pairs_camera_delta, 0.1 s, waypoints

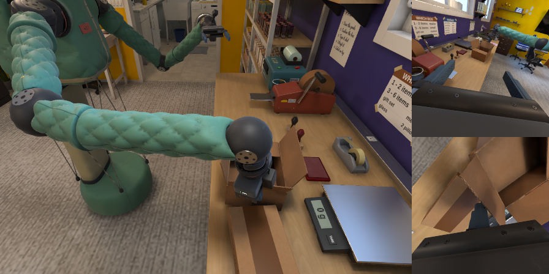R 130 146 550, 25 67 70, 47 -71 52, 0. L 58 -499 1111, 22 70 -68, -98 15 -16, 110. Camera 1468, -1 -79 -62

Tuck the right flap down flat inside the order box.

R: position x=+10 y=-53 z=+35 rotation rx=-7.5 ry=+0.2 rz=+1.3 grip=+1 | L: position x=+0 y=+0 z=+0 rotation rx=-0.1 ry=+0.0 rz=-0.1
